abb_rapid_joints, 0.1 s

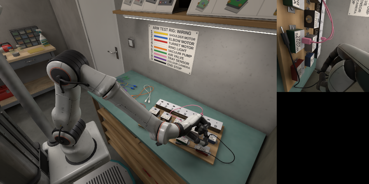R joints 40 16 123 117 41 135, 629 -362 113, 54 -67 -51, 79 61 4, 0, tips 25 53 156, 26 78 158, 10 64 89, -14 62 79, -32 59 72. Torso joints 504. Base. Camera 156 -547 731, 38 70 -60, 85 -52 -7
MoveAbsJ [40.3,15.7,123.1,117.0,41.0,135.4], vmax, fine, tool0;
g_MoveTo 0.0;
Set_thumb [25.3,53.3,155.5];
Set_index [25.9,77.8,157.8];
Set_middle [9.5,63.9,88.7];
Set_ring [-14.4,61.7,79.4];
Set_little [-31.7,59.2,71.9];
Set_torso [504.2];
Set_base [0.0,0.0,0.0];

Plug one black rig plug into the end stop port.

MoveAbsJ [39.5,18.2,124.0,123.7,42.6,128.1], vmax, fine, tool0;
Set_thumb [29.2,75.1,142.6];
Set_index [30.8,57.0,143.9];
Set_ring [-14.6,61.9,79.3];
Set_little [-31.1,59.1,72.0];
Set_base [0.1,-0.1,0.0];
